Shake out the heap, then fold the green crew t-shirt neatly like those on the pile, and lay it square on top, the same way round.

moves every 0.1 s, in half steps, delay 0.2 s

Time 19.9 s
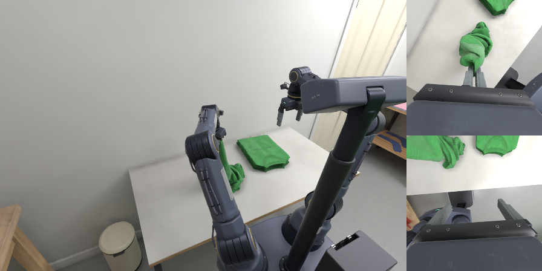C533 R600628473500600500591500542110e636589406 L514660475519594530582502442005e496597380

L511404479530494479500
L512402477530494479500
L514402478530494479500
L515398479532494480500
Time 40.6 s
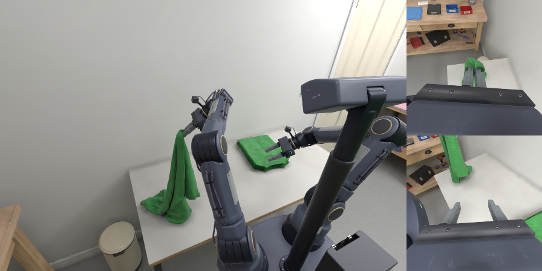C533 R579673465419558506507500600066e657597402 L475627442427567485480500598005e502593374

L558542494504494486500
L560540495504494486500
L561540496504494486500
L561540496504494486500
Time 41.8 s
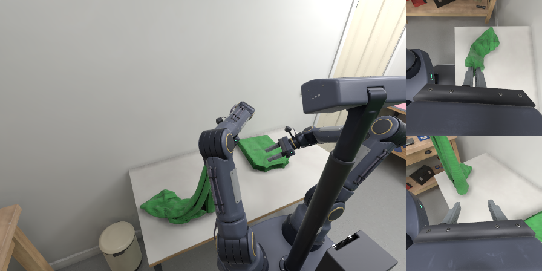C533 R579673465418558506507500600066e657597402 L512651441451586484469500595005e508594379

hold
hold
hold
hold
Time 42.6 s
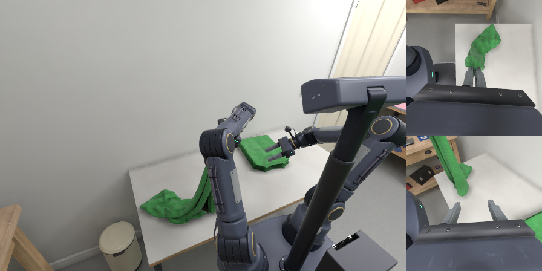C533 R579673465418558506507500600066e657597402 L514652441452586484468500595005e508594380

hold
hold
L499498497
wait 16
L499494497500494500500
L502488497500488500500
L504484498500482500500
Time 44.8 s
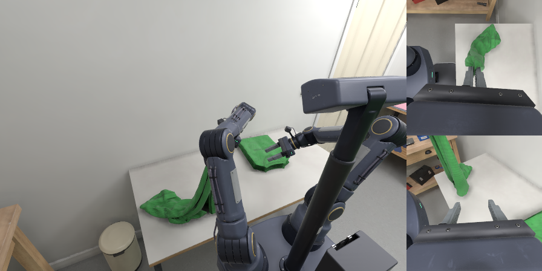C533 R579673465418558506507500600066e657597402 L514652441452586484468500595005e508594379

L504480498500478500500
L504478498500476500500
L507478497500476500500
L507478497500476500500e521502511
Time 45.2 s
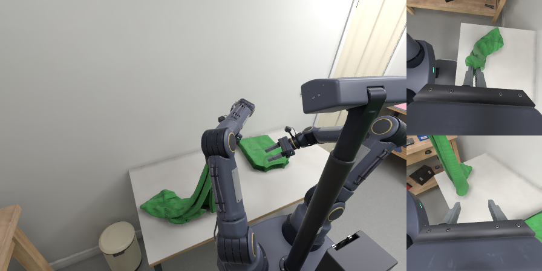C533 R579673465418558506507500600066e657597402 L514649441455586478456500590005e509594382

L507478497500478500500e531500507
L505482496500480500500e538498503
L502486497500486500500e538496500
L501492498500492500500
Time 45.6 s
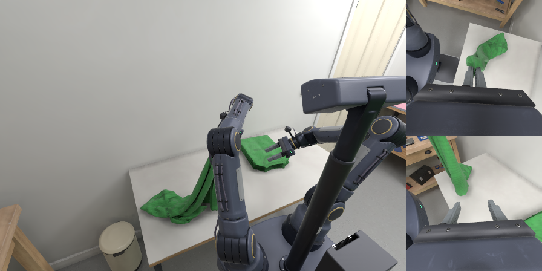C533 R579673465419558506507500600066e657597402 L516645441459587471442500581005e514595384

L499496497
hold
hold
hold
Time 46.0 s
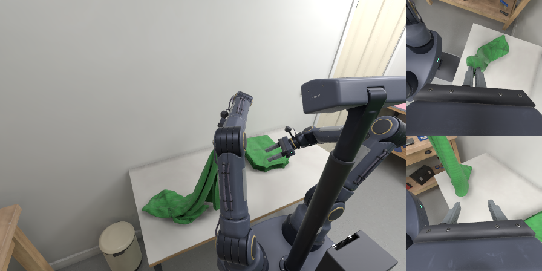C533 R579673465418558506507500600066e657597402 L516644441461586468438501578005e518594384

B499499500
B494493500
B484481500
B474470500
L513496494501500503500 B468463500
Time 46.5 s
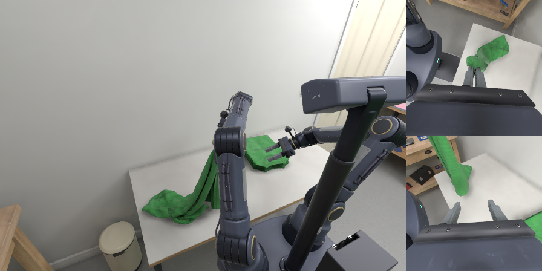C533 R580673465419558506507500600066e658597402 L517644441461587468438501578005e520594383

B467463499
B472468499
B483480500
hold
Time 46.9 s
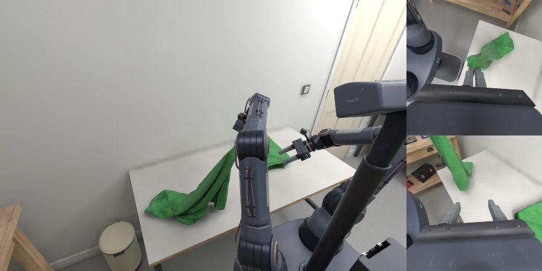C533 R598673459418558506508500600066e676597396 L536643435460586469438500578005e537594378

R491500499500500500500
hold
hold
hold
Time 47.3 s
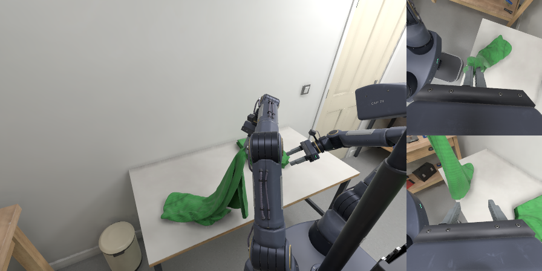C533 R604673457418558506508500600066e682597395 L541644433461586469438500578005e544594376

hold
hold
hold
hold
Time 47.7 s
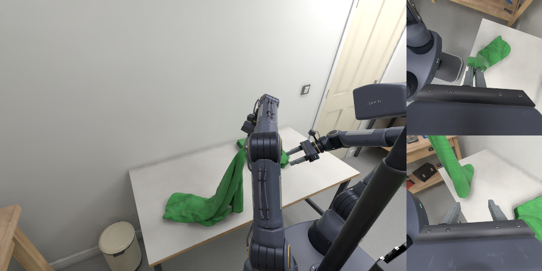C533 R605673457418557506508500600066e683597395 L542644434460586468438500578005e544594376

hold
hold
hold
hold
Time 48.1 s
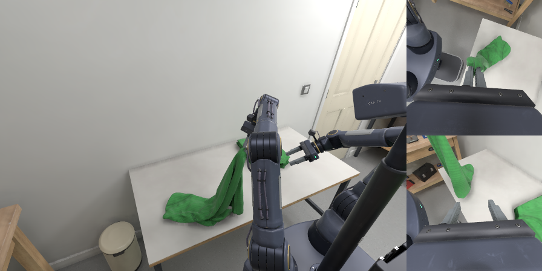C533 R604673457418557506508500600066e683597395 L542644434460586468438500578005e544594376

hold
hold
hold
hold
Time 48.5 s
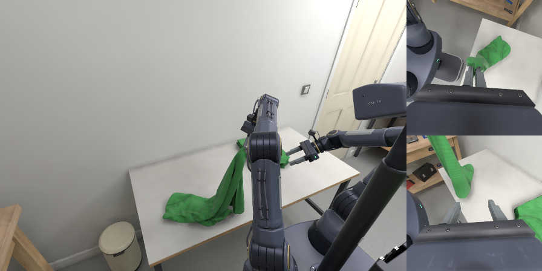C533 R604673457418557506508500600066e683597395 L542644434460586468438500578005e544594376

hold
hold
hold
hold
hold
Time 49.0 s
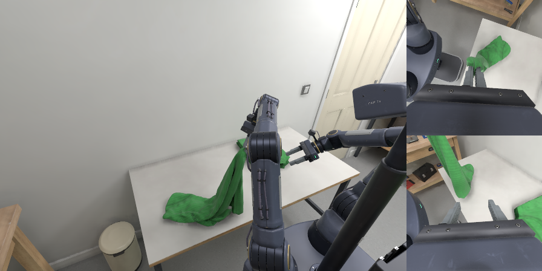C533 R604673457418557506508500600066e683597395 L542644434460586468438500578005e544594376

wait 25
L499498497505500503500
L499498497508500505500
L498498496514500508500
L498500496520500510500
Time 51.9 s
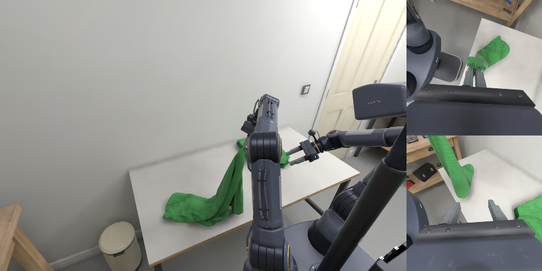C533 R604673458418557506508500600066e683597395 L542644434459586470438498578005e544594376

L500498496523500512500
L500498496523500512500
L499498497520500513500
L498498499519500512500
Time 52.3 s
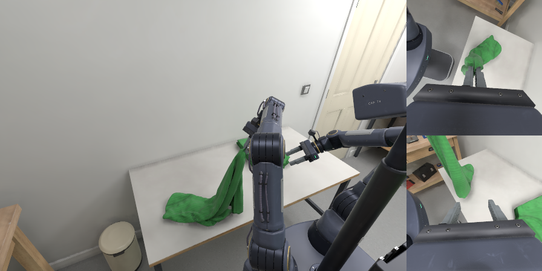C533 R604673457418557506508500600066e683597395 L542644433453586482439483577005e544591371

L499498497517500511500
L498498496514500508500
hold
L499498497
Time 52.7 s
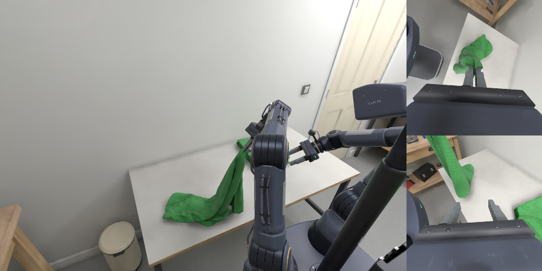C533 R604673457418557506508500600066e683597395 L542644434446584493441468574005e544589366

hold
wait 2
L498498499
L496498502 B498500500
L494498506 B495500500
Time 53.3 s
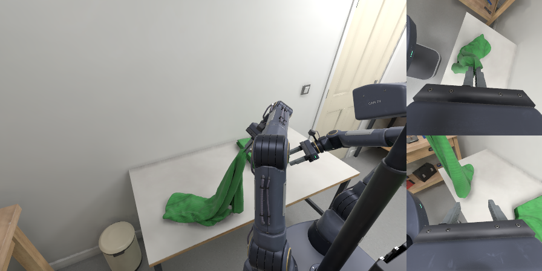C533 R604673457418557506508500600066e683597395 L542644434445583494441467574005e544589365

L493498507 B493500500
L493498512 B491500500
L490500515 B490500500
L488498519 B488500500
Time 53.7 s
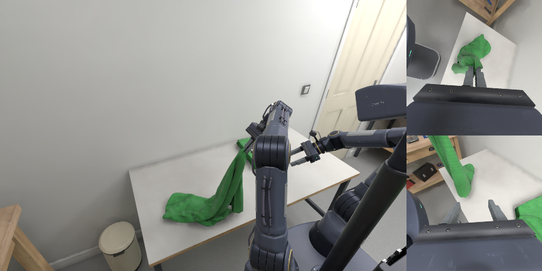C533 R605673456418557506508500600066e683597393 L542644434445583494441467574005e545589364

L486498522 B486500500
L487498525 B485500500
L486500527 B484500500
L486498527 B484500500
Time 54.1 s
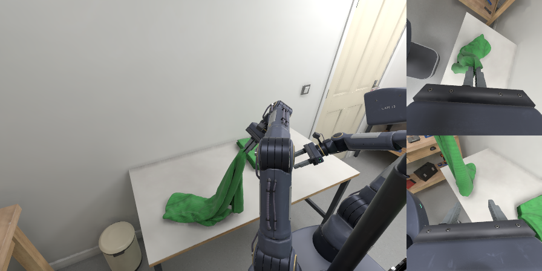C533 R607673451418557506508500600066e685597389 L542644434445583494441467574005e548591363

L485498528 B483500500
L485498528 B483500500
L484498525 B484500500
L486498522 B485500500
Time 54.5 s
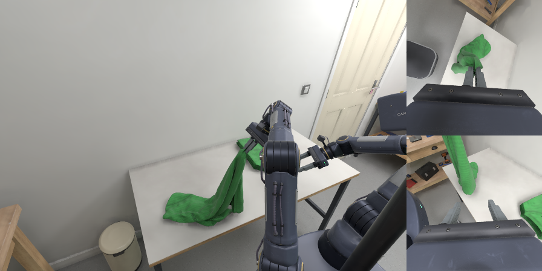C533 R610673445418557506508500600066e688597383 L542644434445583494441467574005e552593362

L485500524 B486500500
L489500521502500501500 B487500500
L489498517 B489500500
L492498514 B490500500
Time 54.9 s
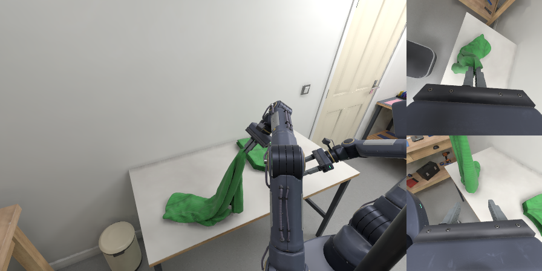C533 R613673439418557506508500600066e691597377 L542644434445583494441467574005e555596361

L492498509 B492500500
L494498506 B494500500
L495498504
hold
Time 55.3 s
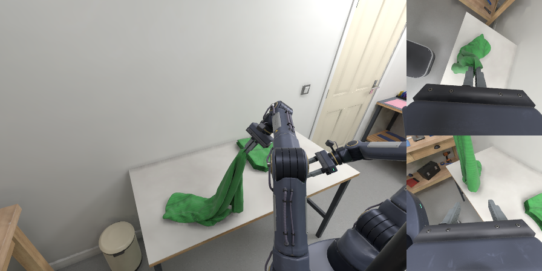C533 R614673435418557506508500600066e693597373 L542644434445583494441466573005e557598360

hold
hold
hold
hold
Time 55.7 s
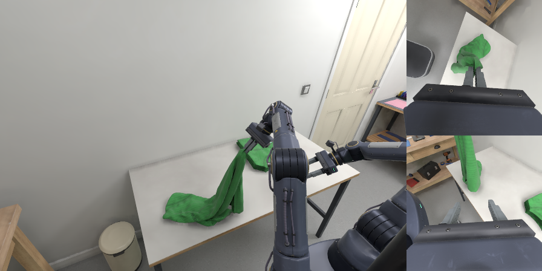C533 R615673435418557506508500600066e693597373 L541644434445583494441466573005e558598361

hold
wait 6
R497498501501502498500
R494496506503506495500
R491494511505510492500e482488491
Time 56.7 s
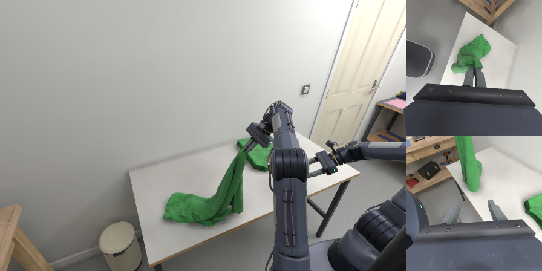C533 R615673435418557506508500600066e693597373 L542644434445583494441466573005e557598360

R487494518507512488500e476486490
R485494524510516485500e467482489
R480494528512520484500e456476487
R477494530514522481500e449474487
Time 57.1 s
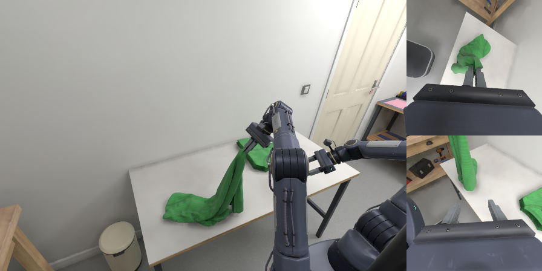C533 R613672438422561513514496599066e689595371 L542644434445583494441466573005e557598360

R471494531516524482500e441476489
R464498534516526482500e430476492
R457504532518526483500e420478495
R450510530519526484500e415482501
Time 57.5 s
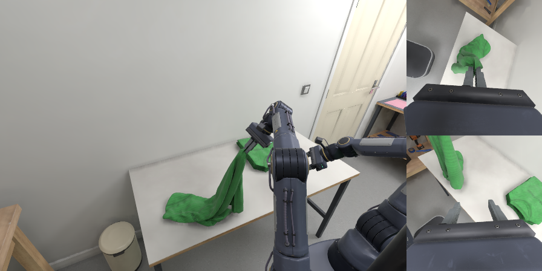C533 R608671445434569530527485595066e679590369 L542644434445583494441466573005e558598360

R446516526518524486500e410486508
R441526520517522487500e405492516
R436538512518522490500
R431552504517520496500
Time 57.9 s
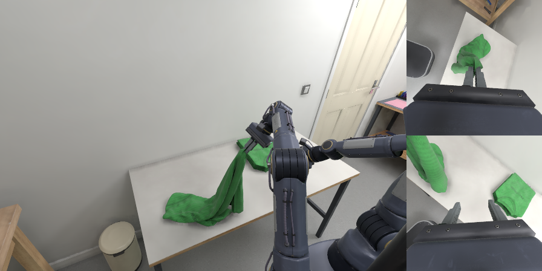C533 R598674452449571550541469586066e661586369 L542644434445583494441466573005e558598360

R433562494512516500500e407516543
R435572483510514504500e407524548
R434580470507512507500e408534553
R439586462503512511500e418542560
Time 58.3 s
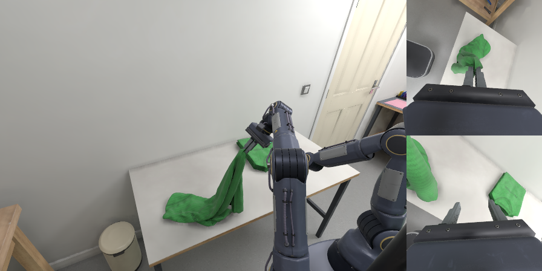C533 R585684454460567563551459575066e641587375 L541644434445583494441466573005e557598360

R447588453498510515500e426548562
R452588444494510517500e431554565
R460580440493510519500e443558566
R465576436489510521500e451562564
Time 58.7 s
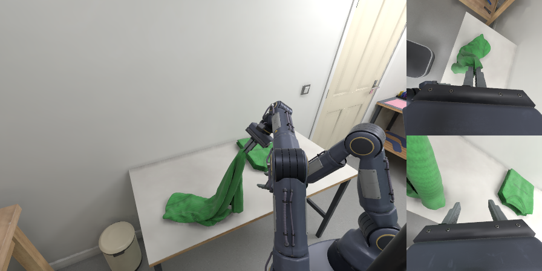C533 R572702447462562568561461569066e622595387 L541644434445583494441466573005e558598360

R472566435487510520500e461562558
R476558436486510522500e466562554
R482546442487512520500e474558550
R484538446487512520500e480554544
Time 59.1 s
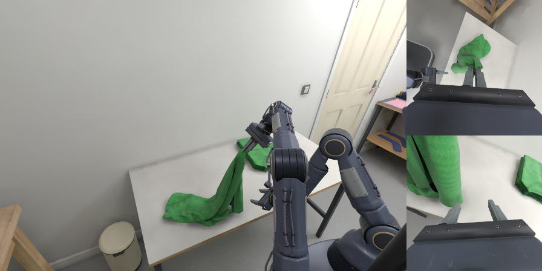C533 R564718434458561567570475567066e612607399 L541644434445583494441466573005e558598360

R489528453489510517500e486548538
R492522460489508514500e490542531
R495514471491508511500e493530522
R497510479495506508500e495524516
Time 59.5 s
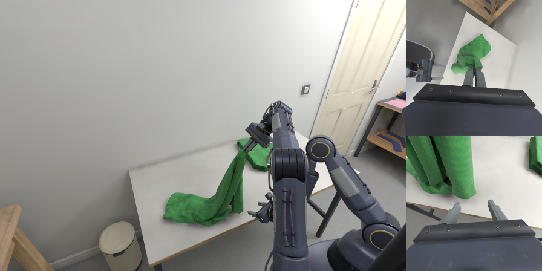C533 R561727423455561565578492562066e607619408 L541644434445583494441466573005e558598360

R498506487497502505500e498516511
R500502493
hold
R499498497500500500500
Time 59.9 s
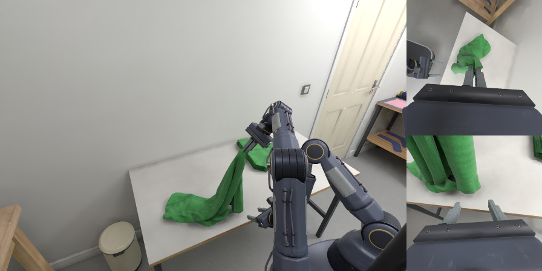C533 R560729418454562564581500558066e605624411 L541644434445583494441466573005e558598360

hold
hold
R497498498502506501500
R492498495502514501503
R484498492502522501500
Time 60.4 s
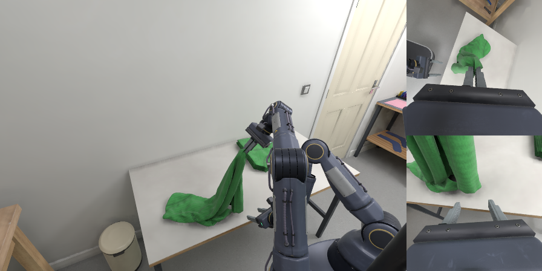C533 R560729418454562564581500558066e605624411 L541644434445583494441466573005e558598360

R482498491503526502497
R479498492504530500500
R478498493504530500496
R477498495503530502500
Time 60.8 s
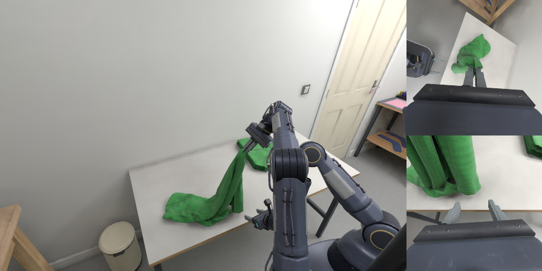C533 R557729417463560571589500546066e599626408 L541644434445583494441466573005e558598360

R479498496505530503492
R478498498503530502500
R478498498504530500500
R479498499504530500500
